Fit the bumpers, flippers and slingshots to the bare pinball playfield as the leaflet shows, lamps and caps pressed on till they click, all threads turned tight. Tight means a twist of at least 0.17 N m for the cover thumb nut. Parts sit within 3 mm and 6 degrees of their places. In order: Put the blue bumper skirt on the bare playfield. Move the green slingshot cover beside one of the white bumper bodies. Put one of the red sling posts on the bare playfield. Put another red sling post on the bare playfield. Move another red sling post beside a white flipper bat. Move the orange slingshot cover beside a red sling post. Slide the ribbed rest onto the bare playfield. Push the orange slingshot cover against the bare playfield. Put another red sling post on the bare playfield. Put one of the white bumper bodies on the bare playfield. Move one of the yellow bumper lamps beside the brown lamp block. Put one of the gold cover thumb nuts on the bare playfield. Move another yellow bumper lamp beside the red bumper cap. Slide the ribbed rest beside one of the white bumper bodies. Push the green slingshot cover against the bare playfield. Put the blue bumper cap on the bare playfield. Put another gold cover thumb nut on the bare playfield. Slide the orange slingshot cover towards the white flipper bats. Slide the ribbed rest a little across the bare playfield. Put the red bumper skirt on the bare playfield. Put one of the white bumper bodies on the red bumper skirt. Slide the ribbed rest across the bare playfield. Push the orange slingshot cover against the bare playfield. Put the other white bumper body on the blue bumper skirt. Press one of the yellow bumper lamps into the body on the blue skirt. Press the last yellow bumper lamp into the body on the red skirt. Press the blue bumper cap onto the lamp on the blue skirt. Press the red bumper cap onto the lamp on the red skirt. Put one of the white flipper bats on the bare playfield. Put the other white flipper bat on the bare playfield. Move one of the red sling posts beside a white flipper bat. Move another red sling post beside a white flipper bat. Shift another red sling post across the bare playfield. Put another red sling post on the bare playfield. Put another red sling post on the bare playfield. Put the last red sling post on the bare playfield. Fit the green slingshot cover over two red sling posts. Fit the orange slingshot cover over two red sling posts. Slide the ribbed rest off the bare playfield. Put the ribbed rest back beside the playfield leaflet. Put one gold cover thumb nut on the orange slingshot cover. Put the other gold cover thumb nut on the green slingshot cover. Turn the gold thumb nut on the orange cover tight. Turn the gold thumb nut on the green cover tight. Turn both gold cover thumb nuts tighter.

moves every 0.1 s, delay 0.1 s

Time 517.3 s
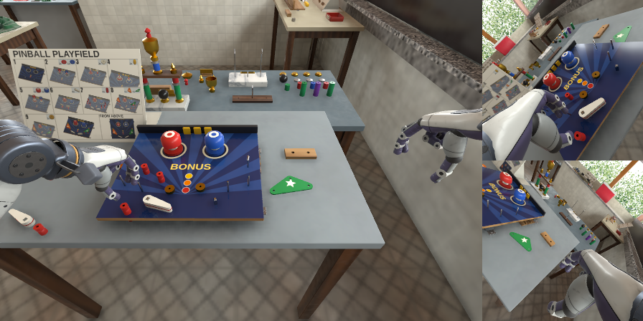C544 R589582334500600500470500595067t515505625i524588626m506588625r490540566l479539560e635532237 L428604337500600502462501407034t515478624i524430625m506429625r490460566l479461559e375594256 E487544

L438501496500501500500
L439500496
L439500497499502500500
L439500497
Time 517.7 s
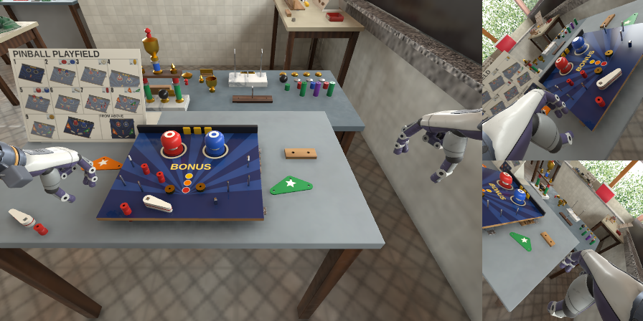C544 R589582334500600500470500595067t515505625i524588626m506588625r490540566l479539560e635532237 L404604336500600501461501408034t515478624i524430625m506429625r490460566l479461559e368588244 E487544

L438501497
L439501497500501501500
L439500497
L440503497499502500500
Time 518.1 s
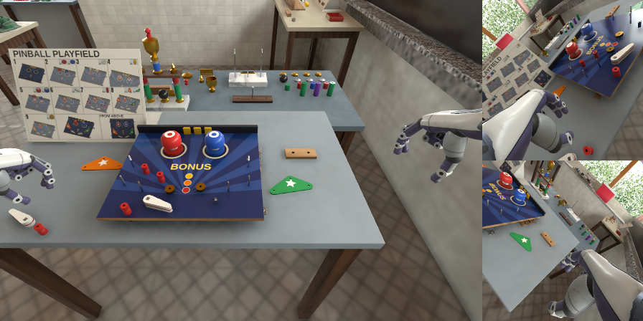C544 R589582334500600500470500595067t515505625i524588626m506588625r490540566l479539560e635532237 L380604335500600501459501409034t515478624i524430625m506429625r490460566l479461559e365584238 E487544

L448515497499501500500
L461528498
L478532499
L492526500
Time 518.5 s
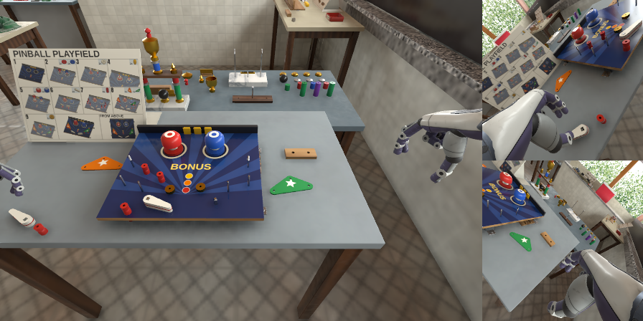C544 R589582334500600500470500595067t515505625i524588626m506588625r490540566l479539560e635532237 L364612335501600500458500409034t515478624i524430625m506429625r490460566l479461559e365584237 E487544

L499515500
hold
hold
hold
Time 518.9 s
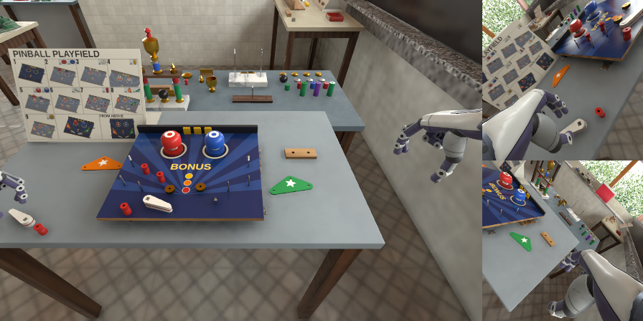C544 R589582334500600500470500595067t515505625i524588626m506588625r490540566l479539560e635532237 L363616335500600500458500409034t515478624i524430625m506429625r490460566l479461559e365586236 E487544

L500506501500502500500
L499513501
L499523501500503500500
L499528500501502501500
L500526500
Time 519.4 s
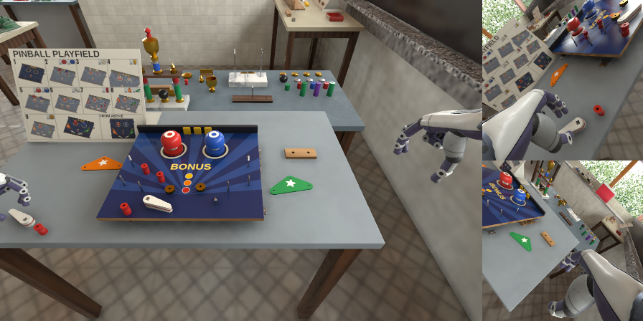C544 R589582334500600500470500595067t515505625i524588626m506588625r490540566l479539560e635532237 L363622335500600500455500411034t515478624i524430625m506429625r490460566l479461559e366588236 E487544

L500518500
L500509500
hold
hold
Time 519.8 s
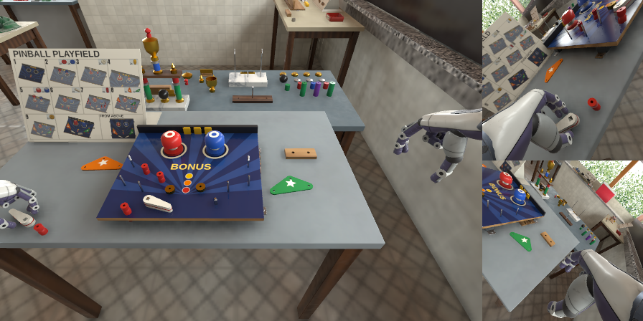C544 R589582334500600500470500595067t515505625i524588626m506588625r490540566l479539560e635532237 L363628335499600501455500411034t515478624i524430625m506429625r490460566l479461559e367590236 E487544

hold
Lt500496500i500505500m501505500
hold
Lt500496500i500506500m500505500
Lt500497500i500506500m500505500
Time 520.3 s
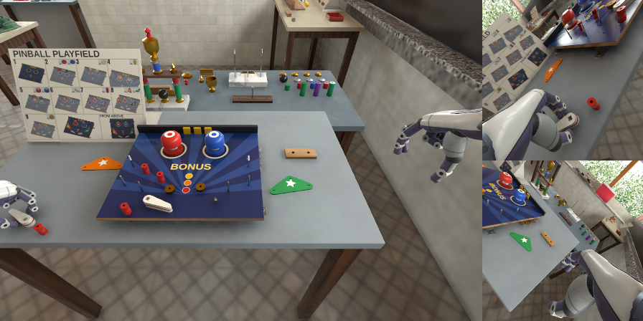C544 R589582334500600500470500595067t515505625i524588626m506588625r490540566l479539560e635532237 L363628335499600501455500411024t515473624i524435626m506434625r490460566l479461559e367590236 E487544

Lt500497500i500506500m500505500
Lt500497500i500506500m500505500
Lt500501500i500502500m500505500
Li499500499m500505500
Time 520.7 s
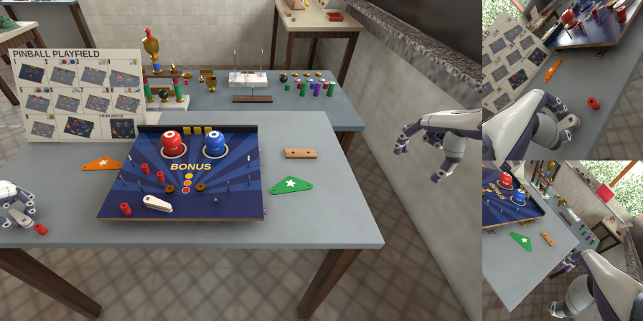C544 R589582334500600500470500595067t515505625i524588626m506588625r490540566l479539560e635532237 L363628335499600501455500411019t515473624i524440626m506440626r490460566l479461559e367590236 E487544

Lm500503500
Lt500491499i499505499m500502499r500500499
Lt501484496i499509498m499504497r500500497l500499498
Lt501480494i499510497m499506496l501500497
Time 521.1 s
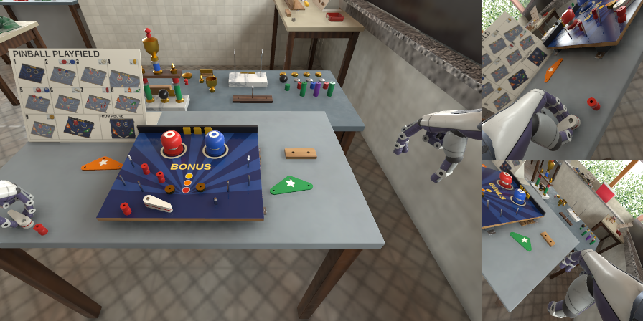C544 R589582334500600500470500595067t515505625i524588626m506588625r490540566l479539560e635532237 L363628335499600501455500411016t515472624i524441625m506441626r490459565l479461558e367590236 E487544

Lt502482495m499507496r500500497l501499497
Li498511497m500508497r500500497l501499498
Ll500500498
Lr500500497l500500498
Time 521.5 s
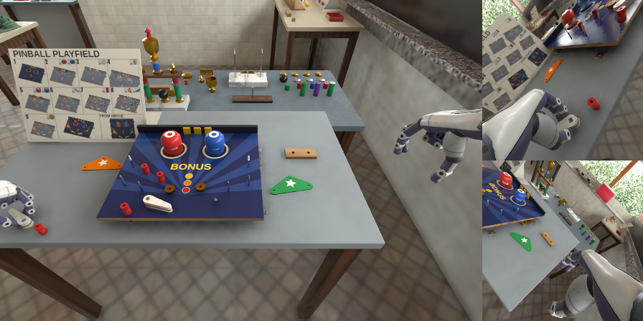C544 R589582334500600500470500595067t515505625i524588626m506588625r490540566l479539560e635532237 L363628335499600501455500411015t515471624i524441626m506441625r490459561l479460555e367590236 E487544

hold
Lr500499497l500499498
L500500500
L500498500
L500493500r500499498l500499499
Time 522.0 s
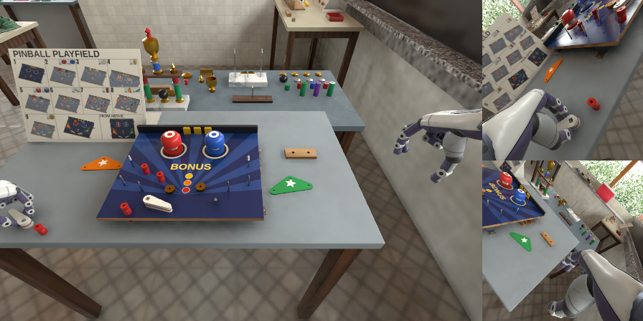C544 R589582334500600500470500595067t515505625i524588626m506588625r490540566l479539560e635532237 L363628335500600501455500411015t515472624i524441626m507441625r490459558l479460553e367590236 E487544

L499485500
L500473500
L503458501
L511450501t503482495r500499499l500499499
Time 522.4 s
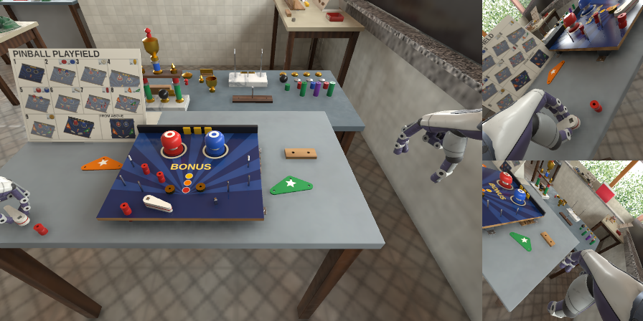C544 R589582334500600500470500595067t515505625i524588626m506588625r490540566l479539560e635532237 L363619335499600501455500411015t515472624i524441626m507442625r490458557l478459552e366587236 E487544

L523449501
L535460501499497500500
L545473501499490500500
L553486502500486499500
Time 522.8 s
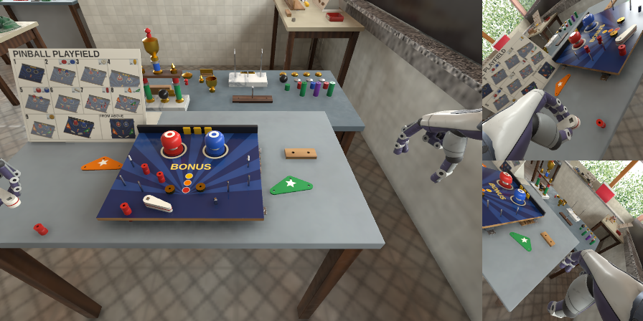C544 R589582334500600500470500595067t515505625i524588626m506588625r490540566l479539560e635532237 L375602335499600500460500408015t515472624i524441626m507442625r490457556l478458551e364583238 E487544

L558495501500486499500
L560499502500488499500
L559500502500488499500
R500500500 L560500502500488499500
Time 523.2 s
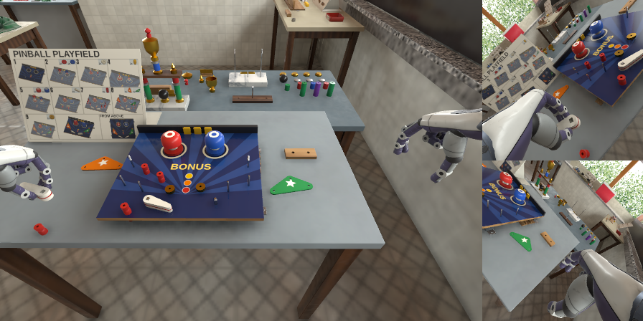C544 R589582334500600500470500595067t515505625i524588626m506588625r490540566l479539560e635532238 L395601336499600500475500403015t515472624i524441626m507442625r490457556l478458551e366586242 E487544

L560500502500488500500
L560500502500489500500
L560500502500489500500
L560500502500489499500i498511496m499507497
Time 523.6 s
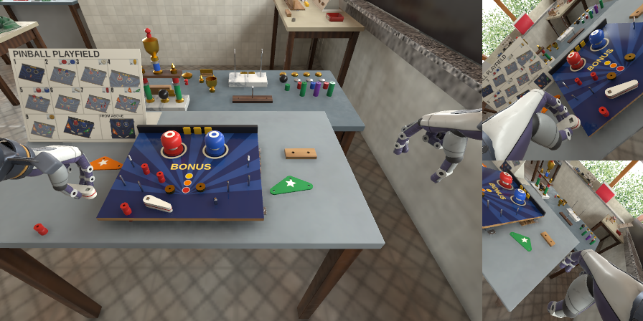C544 R589582334500600500470500595067t515505625i524588626m506588625r490540566l479539560e635532237 L422601336500600500492500400015t515471624i524441626m507442625r490457556l478458551e374592255 E487544

L560499502500488500500
L560500502499488500500
L560500502499488500500e539505548
L561500502500489500500e536492547
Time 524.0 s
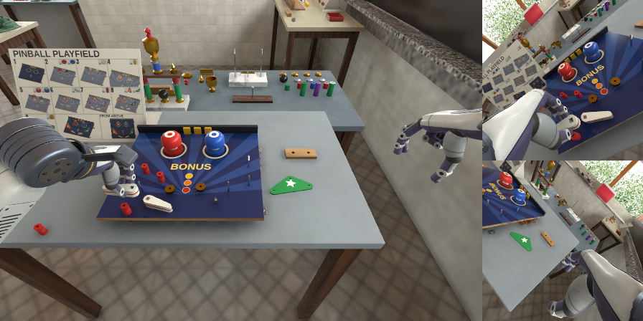C544 R589582334500600500470500595067t515505625i524588626m506588625r490540566l479539560e635532237 L442601336500600500507500400015t515472624i524441626m506442625r490457556l478458551e388596273 E487544

L560499502500489500500e532479546
L560499502500489500500e533470546
L560500502500488499500e537466545
L554506502500489500500e536471537
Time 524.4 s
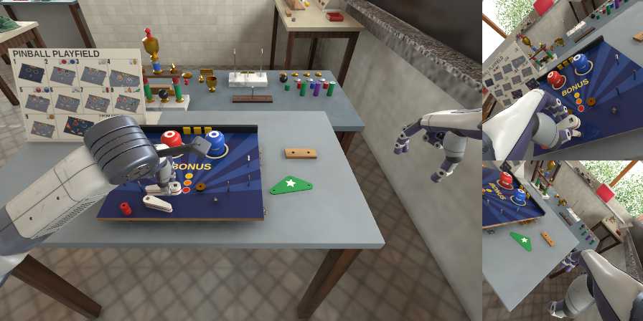C544 R589582334500600500470500595067t515505625i524588626m506588625r490540566l479539560e635532237 L466601337500600500522500402015t515472624i524441626m506442625r490457556l478458551e402586290 E487544

L544517501500491500500e530478526
L528524500t503482495i498512495m500506497e517485514
L512525500500498499500e503490505
L502518500e496492501
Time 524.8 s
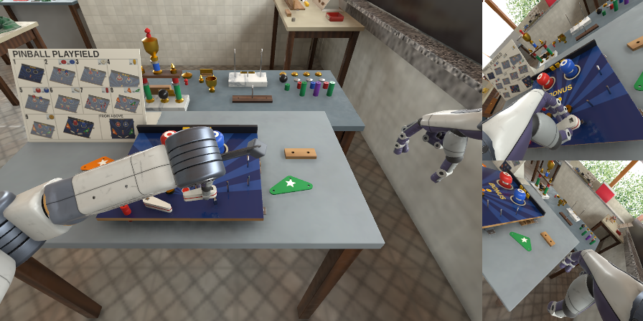C544 R589582333500600500470500595067t515505625i524588626m506588625r490540566l479539560e635532237 L481607337499600500532501405015t515472624i524442626m506442625r490457556l478458551e410579297 E487544

hold
hold
hold
L499500501500497500500e501497501
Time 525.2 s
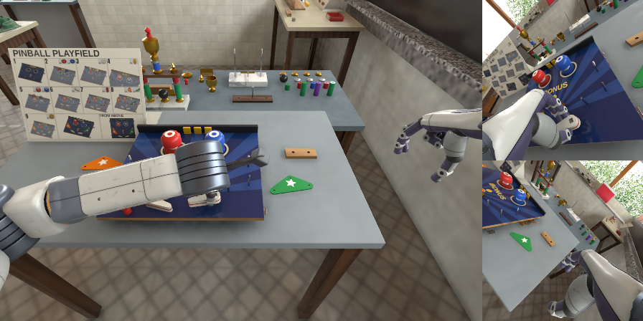C544 R589582334500600500470500595067t515505625i524588626m506588625r490540566l479539560e635532237 L481611337500600500532500405015t515472624i524442626m506442625r490457556l478458551e409578297 E487544

L498500503500495500500e502493503
L498499504501494500500e502491504
L499499503501495500500e500492503
L500499502
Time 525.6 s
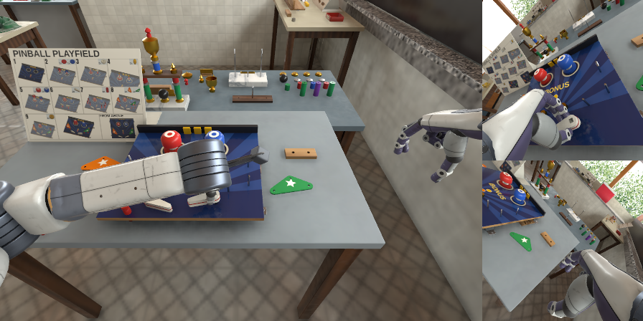C544 R589582333500600500470500595067t515505625i524588626m506588625r490540566l479539560e635532237 L481610338500600501538501407015t515472624i524442626m506442625r490457556l478458551e409575299 E487544

hold
hold
hold
Le498495501
L499500500e497492501
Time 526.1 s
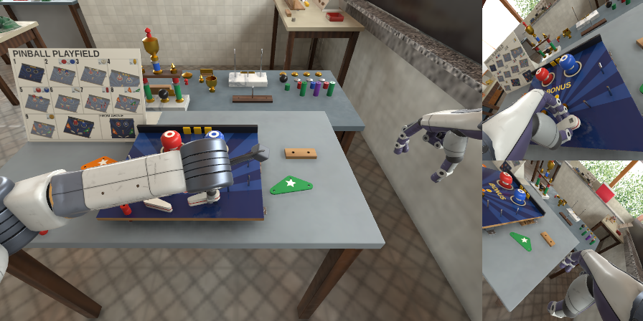C544 R589582333500600500470500595067t515505625i524588626m506588625r490540566l479539560e635532237 L481611338500600501539501408015t515472624i524442626m506442625r490457556l478458551e410574299 E487544

L499502500e497491501
L499505500e496493500
L500507500e498497500
L500508500e498502499
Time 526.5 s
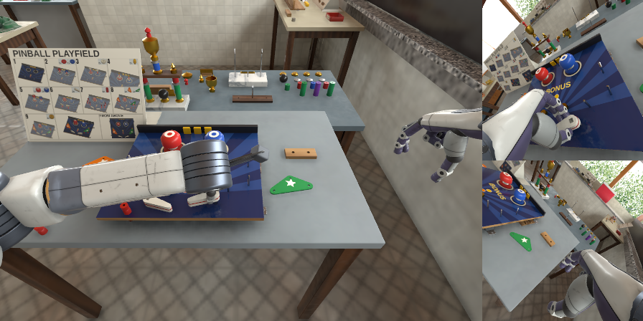C544 R589582334500600500470500595067t515505625i524588626m506588625r490540566l479539560e635532237 L481612338500600501539501408015t515472624i524442626m506442625r490457556l478458551e409571299 E487544

L500510500e500504499
L500510500
L500509500501499499500t504482495i497512495m500505498
L500507500
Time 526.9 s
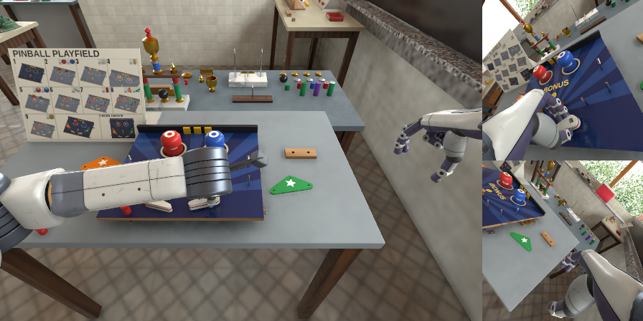C544 R589582334500600500470500595067t515505625i524588626m506588625r490540566l479539560e635532237 L481615338500600501539501408015t515472624i524442625m506442625r490457556l478458551e409573299 E487544

L500504500500500500500
hold
hold
Lt503486497i499509497m499504499
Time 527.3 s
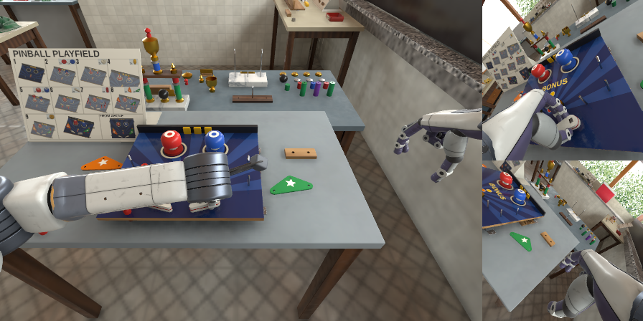C544 R589582334500600500470500595067t515505625i524588626m506588625r490540566l479539560e635532237 L481617338500600501540501408016t515472625i523442625m506442626r490457556l478458551e409574299 E487544

Lt501495499i500503499m500501500
Lt500501500i500499500m500499500
Lt500503500i499497500m500497500
Lt500505500i500495500m500495500
Lt500508500i500488500m500488500r500502504l500502503
Lt500504500i501490500m500490500r500501504l501503505
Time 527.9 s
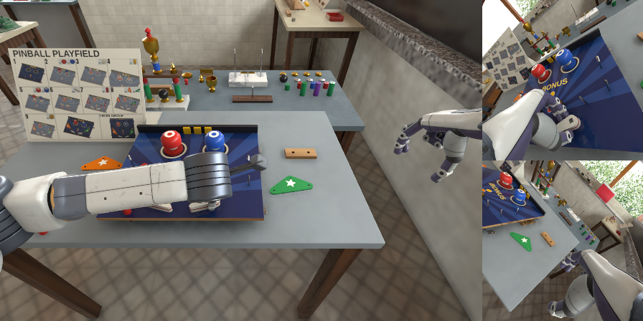C544 R589582333500600500470500595067t515505625i524588626m506588625r490540566l479539560e635532237 L481617338500600501540501408032t515479625i523432626m507432626r490459558l478459552e409574299 E487544

Lt500500499i501494500r500502507l500501503
Lt500498500l501501505
Lt500498500r500501505
Lr500500502l501501504
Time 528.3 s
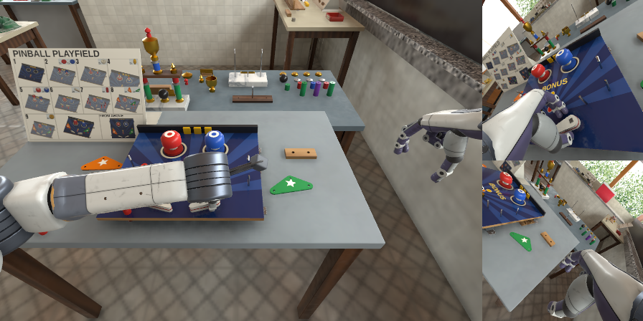C544 R589582334500600500470500595067t515505625i524588626m506588625r490540566l479539560e635532237 L481617338500600501540501408034t515478624i524429626m507429626r490460564l479461557e409574299 E487544

Lr500500502
hold
L500496500
L500491500
L500482500
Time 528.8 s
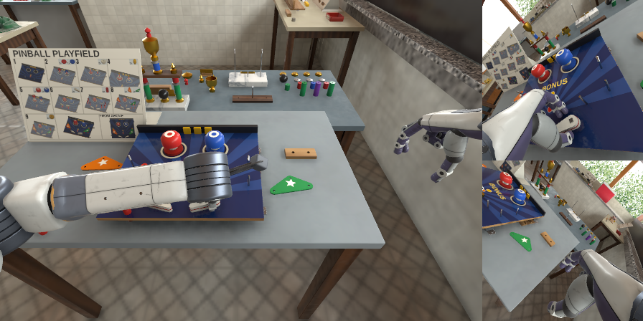C544 R589582333500600500470500595067t515505625i524588626m506588625r490540566l479539560e635532237 L481616338500600501540501408034t515477624i524429626m507429626r490460566l479461559e409573299 E487544

L500477500e499481504
L500478500e498477504
L500485500e497479503
L500493500e500487502
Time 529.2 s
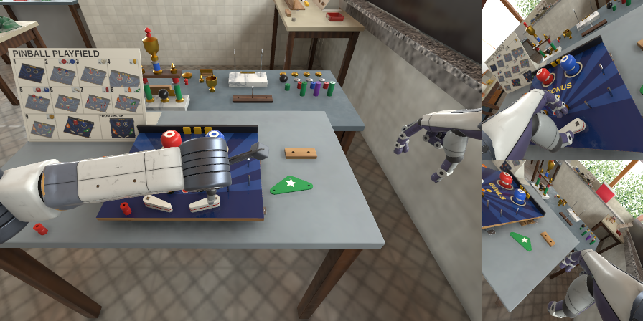C544 R589582334500600500470500595067t515505625i524588626m506588625r490540566l479539560e635532237 L481608338500600502540501408034t515477624i524429626m507429626r490460566l479461559e408566300 E487544

Le500495501
hold
hold
L500499500
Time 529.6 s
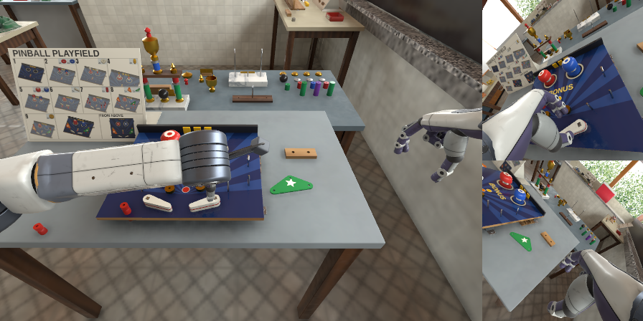C544 R589581333500600500470500595067t515505625i524588626m506588625r490540566l479539560e635532237 L481607338500600501540501408034t515477624i524429626m507429626r490460566l479461559e408564300 E487544

hold
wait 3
Lt500501500i500498500m500501499
Lt500508501i499490502m499509494
Lt500520501i497477501m498520479
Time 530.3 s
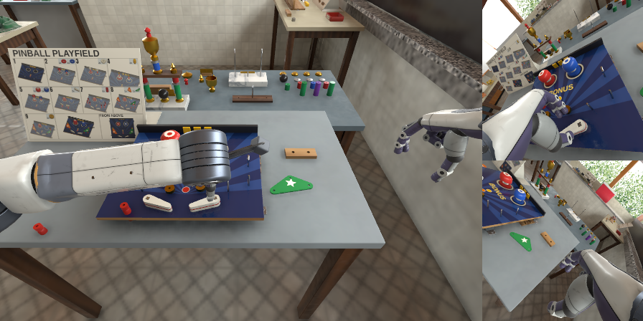C544 R589581334500600500470500595067t515505625i524588626m506588625r490540566l479539560e635532237 L481607338500600501540501408036t515479625i524426626m506432624r490460566l479461559e408564300 E487544

Lt500529499i495472499m499525461
Lt500526497i494477496m501517462
Li494488496
Lm501500488
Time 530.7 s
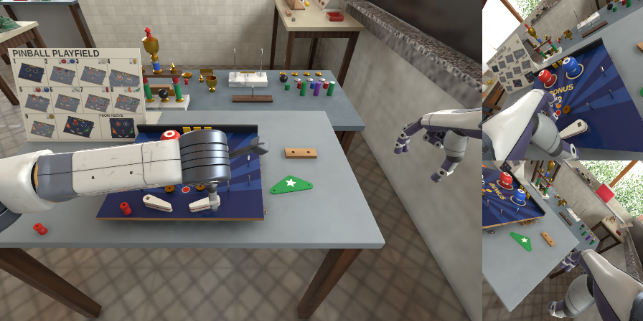C544 R589581334500600500470500595067t515505625i524588626m506588625r490540566l479539560e635532237 L481607338500600501540501408068t515511623i516398625m506457580r490460566l479461559e408564300 E487544

Lt500503500m500500493
Lm500500496
hold
L500499500t500493501i500502500
